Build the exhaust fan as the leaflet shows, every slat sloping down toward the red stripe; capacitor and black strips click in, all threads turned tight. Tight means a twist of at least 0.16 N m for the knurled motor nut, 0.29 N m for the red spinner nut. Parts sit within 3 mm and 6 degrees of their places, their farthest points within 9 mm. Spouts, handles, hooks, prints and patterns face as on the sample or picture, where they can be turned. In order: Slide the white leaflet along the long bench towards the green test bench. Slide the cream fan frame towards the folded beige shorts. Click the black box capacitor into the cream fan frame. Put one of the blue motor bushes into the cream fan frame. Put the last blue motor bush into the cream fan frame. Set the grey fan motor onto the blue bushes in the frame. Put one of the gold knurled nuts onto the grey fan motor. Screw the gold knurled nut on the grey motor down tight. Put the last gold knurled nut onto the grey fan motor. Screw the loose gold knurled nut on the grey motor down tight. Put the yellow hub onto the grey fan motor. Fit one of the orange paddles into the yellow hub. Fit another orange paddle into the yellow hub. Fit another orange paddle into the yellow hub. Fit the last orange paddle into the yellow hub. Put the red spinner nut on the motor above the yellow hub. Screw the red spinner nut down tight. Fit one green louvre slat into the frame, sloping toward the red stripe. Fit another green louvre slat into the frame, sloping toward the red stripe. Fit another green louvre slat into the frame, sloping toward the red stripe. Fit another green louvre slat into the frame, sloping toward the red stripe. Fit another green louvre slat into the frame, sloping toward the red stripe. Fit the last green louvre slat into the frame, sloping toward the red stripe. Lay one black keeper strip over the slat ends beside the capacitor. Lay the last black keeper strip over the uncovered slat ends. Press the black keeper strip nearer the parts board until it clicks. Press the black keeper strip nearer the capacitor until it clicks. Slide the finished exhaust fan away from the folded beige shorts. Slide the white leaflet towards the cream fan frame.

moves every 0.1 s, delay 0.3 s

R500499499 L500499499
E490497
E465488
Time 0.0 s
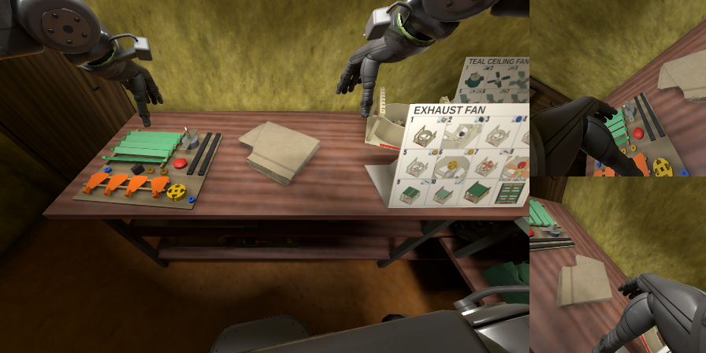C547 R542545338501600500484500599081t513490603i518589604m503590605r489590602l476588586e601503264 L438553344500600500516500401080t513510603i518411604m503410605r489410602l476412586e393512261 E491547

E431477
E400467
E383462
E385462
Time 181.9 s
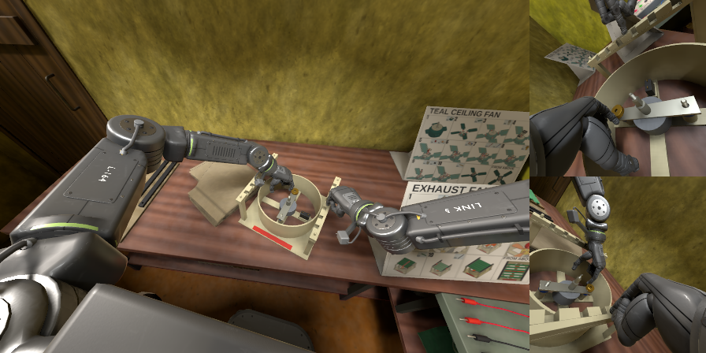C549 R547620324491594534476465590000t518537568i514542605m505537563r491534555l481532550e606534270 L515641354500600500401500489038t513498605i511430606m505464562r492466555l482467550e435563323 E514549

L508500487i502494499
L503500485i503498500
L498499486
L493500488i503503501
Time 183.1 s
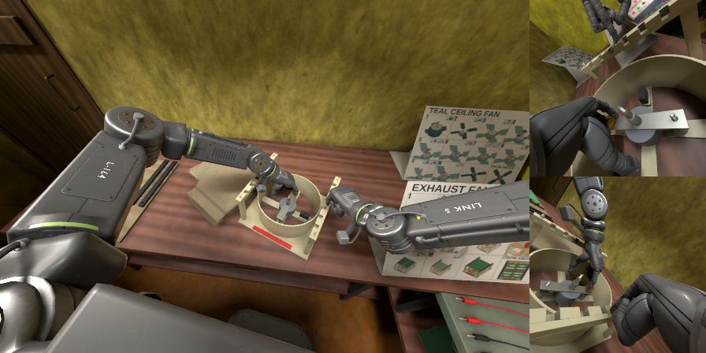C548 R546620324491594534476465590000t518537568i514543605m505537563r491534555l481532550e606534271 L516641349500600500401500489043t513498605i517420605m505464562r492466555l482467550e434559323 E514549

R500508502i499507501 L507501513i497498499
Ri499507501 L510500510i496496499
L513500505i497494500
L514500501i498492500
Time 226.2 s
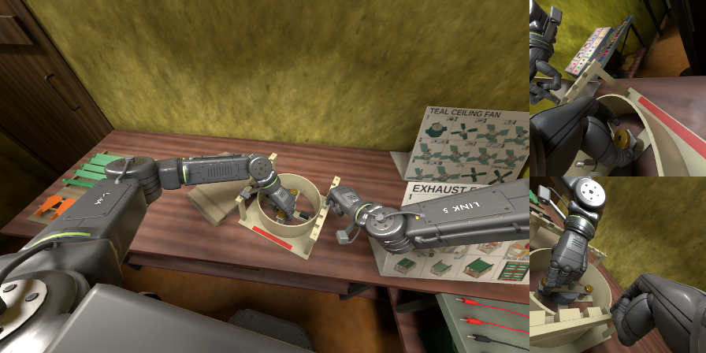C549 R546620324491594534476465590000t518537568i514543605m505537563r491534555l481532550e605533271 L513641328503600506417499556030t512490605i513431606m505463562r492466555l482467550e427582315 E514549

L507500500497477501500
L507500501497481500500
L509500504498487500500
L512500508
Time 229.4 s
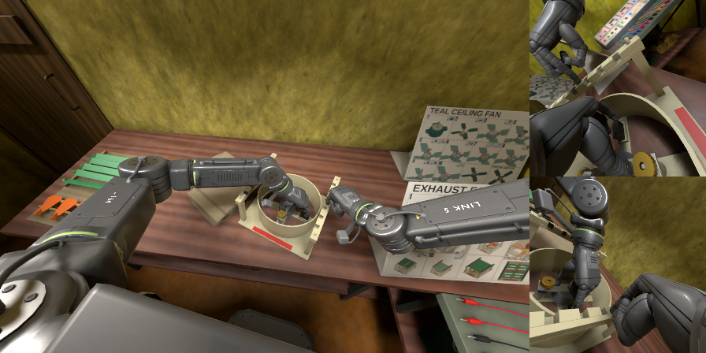C549 R546620324491594534476465590000t518537568i514542605m505537563r491534555l481532550e605533270 L525641328500600500402500518042t507498604i513423606m505463562r492466555l482467550e432583317 E514549

L488501491t508505500e488496498
L486501497t505507500
L486501502t501508500
L487501506t499508499
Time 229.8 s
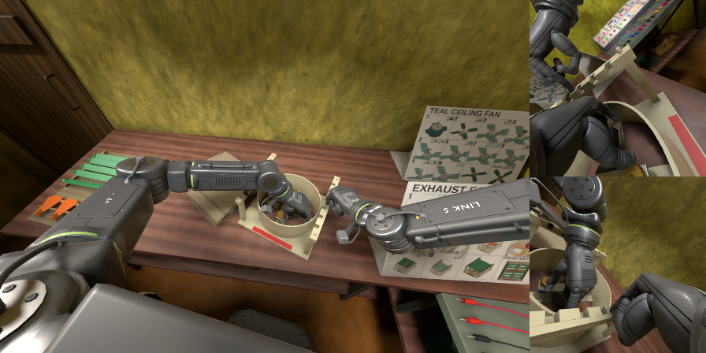C549 R546620324491594534476465590000t518537568i514543605m505537563r491534555l481532550e605533271 L524641324500600500402500518034t514490605i513423606m505463562r492466555l482467550e431583316 E514549

L490501510t497507499
L494500513t495506499
L499500514t494503499
Ri500500499 L504500513t493501500
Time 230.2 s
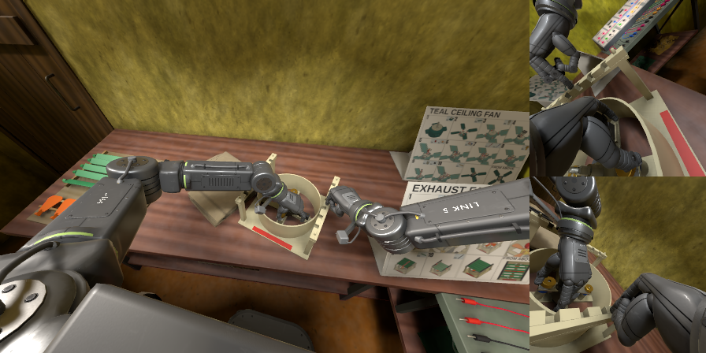C549 R546620325491594534476465590000t518537568i514543605m505537563r491534555l481532550e605533271 L520641324500600500402500517040t519496605i513423606m505463562r492466555l482467550e427582316 E514549

L509500510t494498500
Ri500500499 L512500507t495496500
Ri500500499 L514500503t497494500
L515500498t500494500
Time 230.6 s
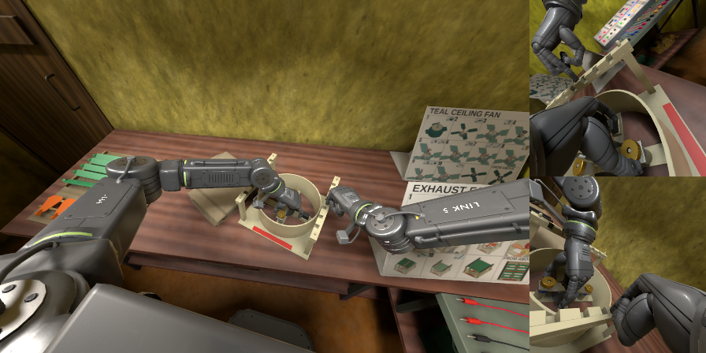C549 R546620324491594534476465590000t518537568i514543605m505537563r491534555l481532550e606533271 L519641329500600500402500517047t514503604i513423606m505463562r492466555l482467550e427582316 E514549

Ri500500499 L513500493t503495500
Ri500500499 L510500489t505495501
Ri500500499 L506500486t507496501
Ri500500499 L501500485t508498501
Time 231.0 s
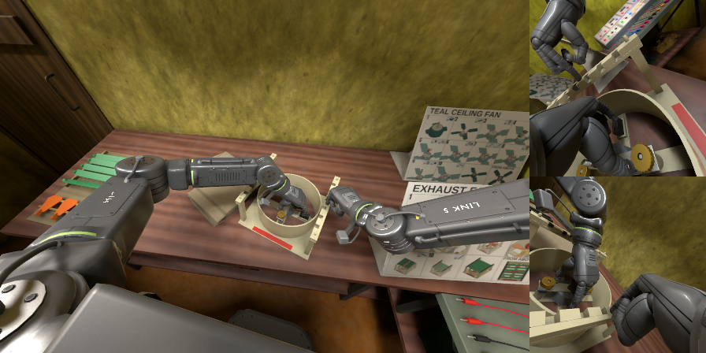C549 R546620324491594534476465590000t518537568i514543605m505537563r491534555l481532550e605533270 L523642330500600500402500518043t508499603i513423606m505463562r492466555l482467550e431582316 E514549

Ri500500499 L496500485
Ri500500499 L492501487t506503500
Ri500499499 L491501488t503505500
Ri500499499 L492501489t501506500
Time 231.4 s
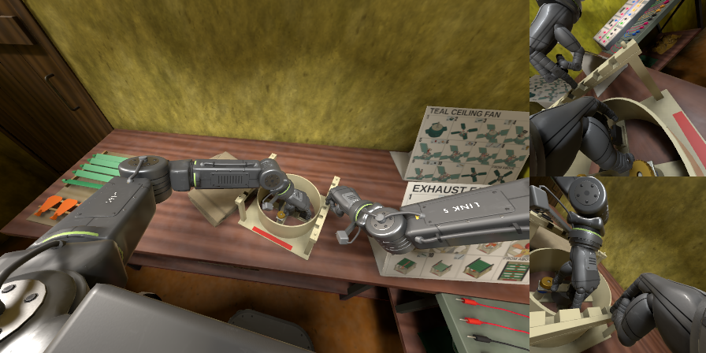C549 R546620324491594534476465590000t518537568i514543605m505537563r491534555l481532550e605533270 L525641327500600500402500518036t510492604i513423606m505463562r492466555l482467550e432583317 E514549

Ri500499499 L496501491t500506500
Ri500499499 Lt498504500
Ri500499499 Lt497502500
Ri500499499 L500500499
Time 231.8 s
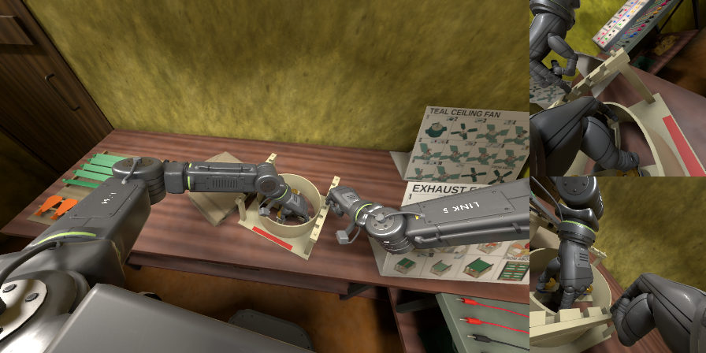C549 R546620324491594534476465590000t518537568i514543605m505537563r491534555l481532550e605533271 L523641322500600500402500517039t516495604i513423606m505463562r492466555l482467550e429583316 E514549

Ri500499499
Ri500499499
Ri500499499
Ri500499499
Ri500499499 L498500501
Ri500499499 L495501503
Ri500499499 L492501504
Ri500499499 L490501502
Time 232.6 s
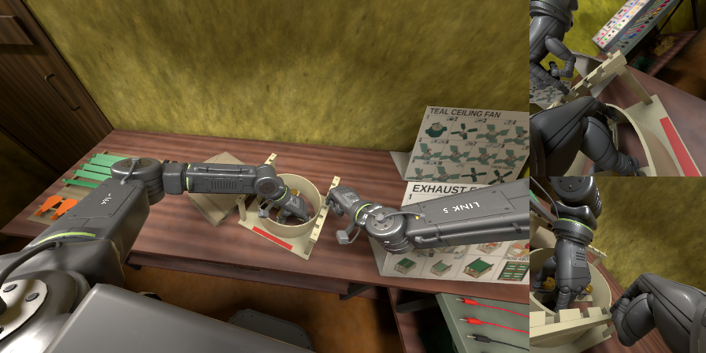C549 R546620324491594534476465590000t518537568i514543605m505537563r491534555l481532550e605533271 L522642321500600500402500517042t513498604i513423606m505463562r492466555l482467550e429583316 E514549

Ri500499499 L491497500t500494500i500505500
Ri500499499 L494492499500499500500t500489500i500510500e493492501
Ri500499499 L496488501500491500500t500489500i500511500
Ri500499499 L495490504500477499500t500499500i500501500
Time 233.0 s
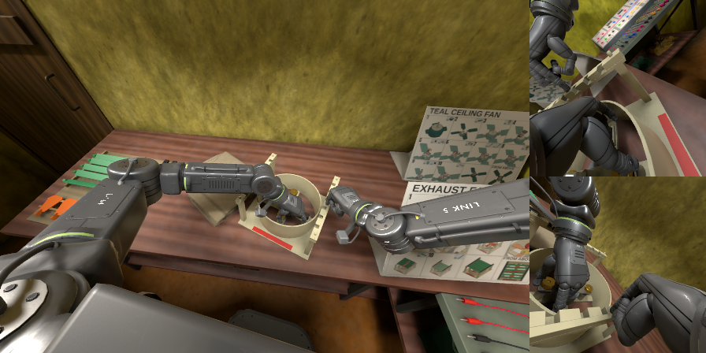C549 R546620324491594534476465590000t518537568i514543605m505537563r491534555l481532550e605533271 L520642322500600500402500517041t513497604i513423606m505463562r492466555l482467550e427583315 E514549

Ri500499499 L493493506500462499500t500494499i500506499m500500499r500500499l500500499
Ri500499499 L490498508500451498500t500498500i500504500m500500501r501500500l501500500
Ri500499499 L489499509501445497500t500497500m500500501r500500501l501500500
Ri500499499 L489500511502442496500t500497500i500504500m499500500r500500501l501500500
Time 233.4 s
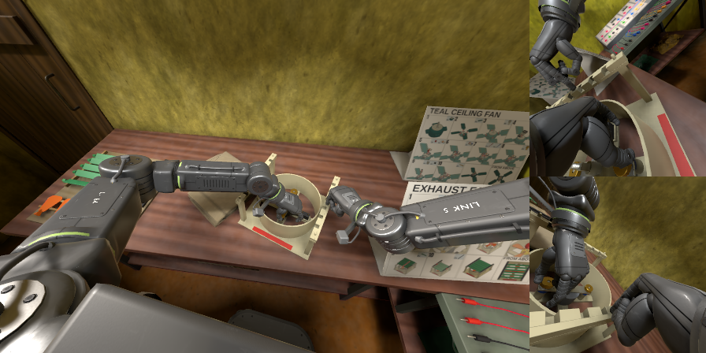C549 R546620324491594534476465590000t518537568i514543605m505537563r491534555l481532550e605533271 L518639323500600500400500509027t513488605i513433606m505463562r492466555l482467550e424581315 E514549

Ri500499499 L490500511502445497500t500499500i500500499m500500499l499500500
Ri500499499 L492501509502451497500i500499500l499500500
Ri500499499 L494505507502464498500
Ri500499499 L497509503502478499500m500500501
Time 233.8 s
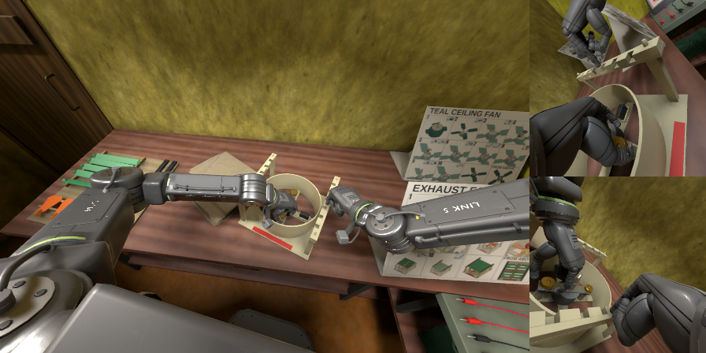C549 R546620324491594534476465590000t518537568i514543605m505537563r491534555l481532550e606533271 L515639325502600501411502454022t513485604i513438606m505463563r492466556l483467550e419587310 E514549

Ri500499499 L498510501
Ri500499499 L500508500
Ri500499499
Ri500499499
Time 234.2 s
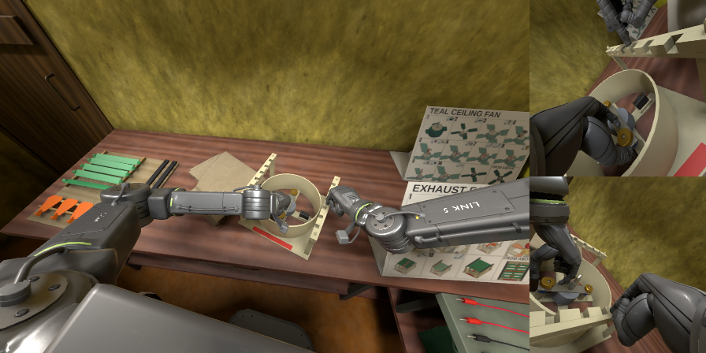C549 R546620325491594534476465590000t518537568i514543605m505537563r491534555l481532550e605533271 L513639328504600503439505421022t513484604i513436605m505463562r492466556l482467550e421595307 E514549

Ri500499499
Ri500499499
Ri500499499
Ri500499499
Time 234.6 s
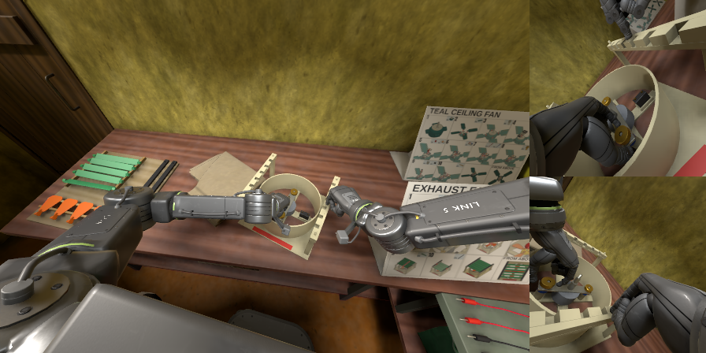C549 R546620325491594534476465590000t518537568i514543605m505537563r491534555l481532550e605533271 L512642328503600505443506418022t513484604i513436605m505463563r492466556l482467550e422596306 E514549

Ri500499499
Ri500499499
Ri500499499 L501499500t500498500i500503500
Ri500499499 Lt500495500i500505500
Ri500499499 Li500505500
Ri500499499 L500500500500501500500t500496500i500506500
Ri500499499 L500500500500505500500t500496500
Ri500499499 L500500500499523500500t500498500i500504499
Ri500499499 L500501499499544501500t501489497i502514496m500500498r500500498l501500499e481469510
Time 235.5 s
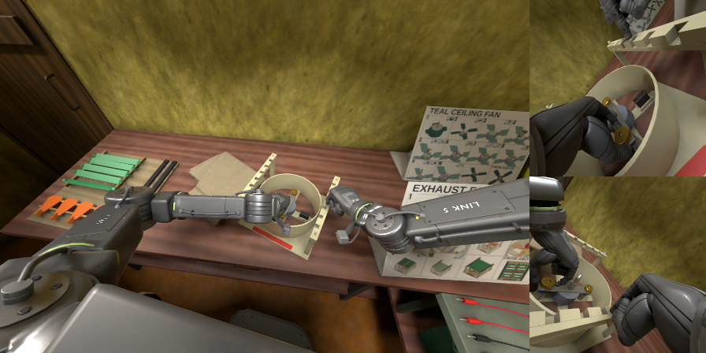C549 R546620325491594534476465590000t518537568i514543605m505537563r491534555l481532550e605533271 L513641328503600505443506418015t513480604i513441606m505463563r492466556l482467550e422596306 E514549

Ri500499499 L500501499499560501500t501481493i503522492m500500497l501500498
Ri500499499 L499500499499567500500t502476491i504526489r500500497
Ri500499499 L499499501499567499500i505527488m500500497l501500498
L500499502499564498500t504479492r500500498l500500498
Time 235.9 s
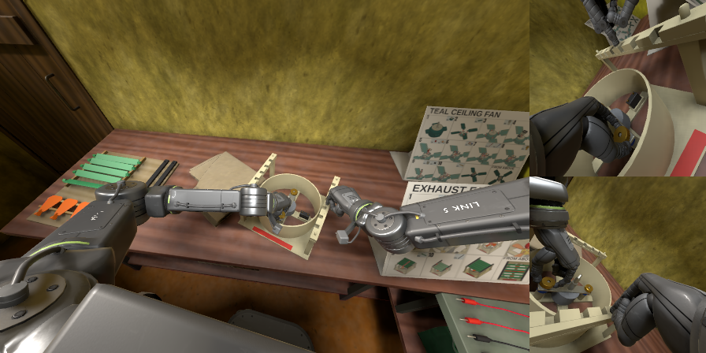C549 R546620325491594534476465590000t518537568i514543605m505537563r491534555l481532550e605533271 L513642328503600503422504438010t513476604i513443605m505463562r492466555l482467549e419593307 E514549

Ri500500499 L500499503500565498500i502525490m500500497r500500498l500500498
Ri500500499 L501498502499568498500t505481493i503523491
Ri500500499 L501498500498558497500t501491498i500511497m500500499
Ri500500499 L501498498498538497500t500501500i495501499m500500502r500500501l500500501
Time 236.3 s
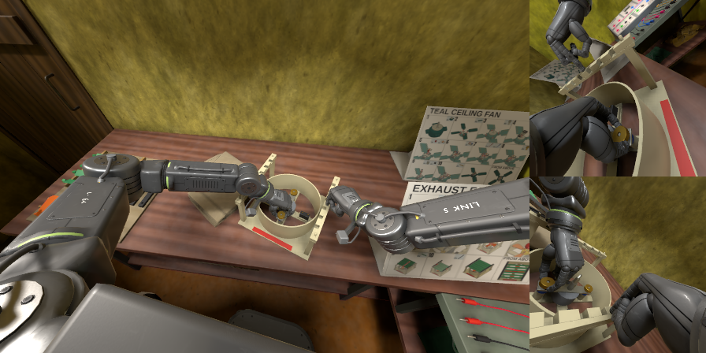C549 R546620324491594534476465590000t518537568i514542605m505537563r491534555l481532550e605533271 L512642328502600500400502507009t512475604i514444605m505463558r492466552l482467547e419579314 E514549

Ri500500499 L501498498t501501500i495499500m500500502
Lt500501500i498498500
Lt500501500i499498500
Ri500501499 Lt500502500i499497500
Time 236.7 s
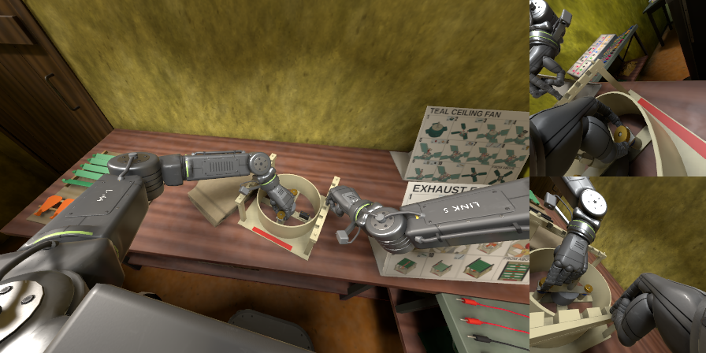C549 R546620324491594534476465590000t518537568i514542605m505537563r491534555l481532550e605533270 L512642328504600497421505561011t511477604i515443605m505463558r492467552l482467547e428580317 E514549

L501500500500499501500i500498500
hold
Lt501503500i499500500m500500502r500500501l500500501
L500500500500500500500t502503500i499499500r500500502
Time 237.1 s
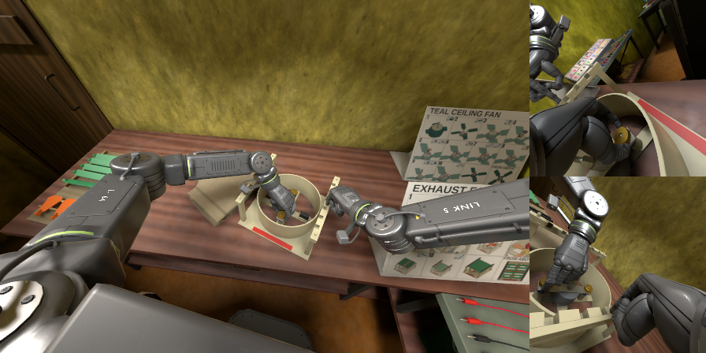C549 R546620324491594534476465590000t518537568i514542605m505537563r491534555l481532550e605533271 L513641328505600497422506563014t510479604i514441605m505463559r492466552l482467547e430580317 E514549

L500500500500495500500m500500503l500500501
L499500500500475500500r500500502l500500501e480494496
L499499501500454501500l500500501
Ri500501500 L499498500500441500500l500500501
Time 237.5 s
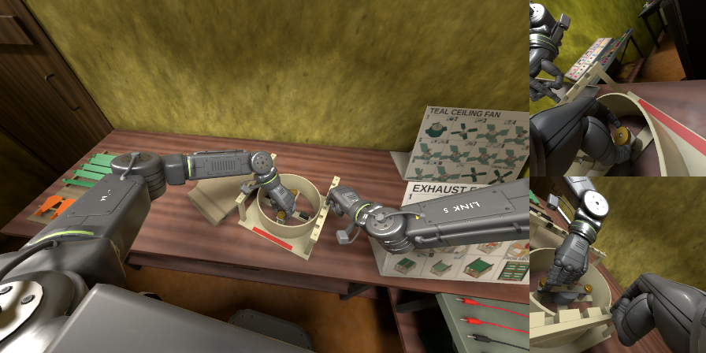C549 R546620324491594534476465590000t518537568i514542605m505537563r491534555l481532550e605533271 L513641328504600497422505562018t512482604i513439605m505463560r492467554l482467548e430580317 E514549

L500497498500438499500t500501501l500500501e469493490
L501497497500438498500
L502499497500437498500
L502500500501434498500
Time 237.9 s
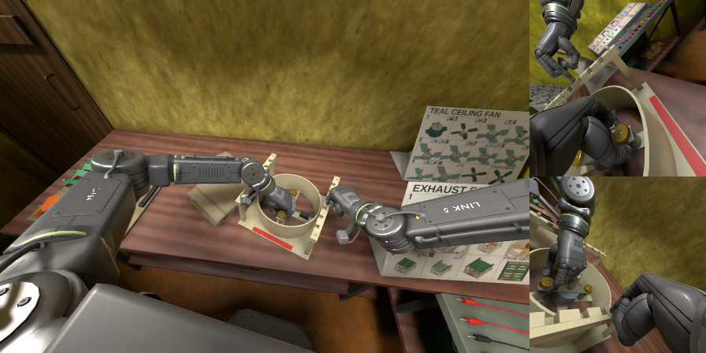C549 R546620324491594534476465590000t518537568i514543605m505537563r491534555l481532550e605533270 L512642329502600499404502528019t512482604i513439605m505463562r492467555l482467549e422577316 E514549

L502500502502430498500i499500500
Ri500500499 L501499503502439497500t500494500
Ri500500499 L501499503502459498500
Ri500500499 Lt500496500i500501500
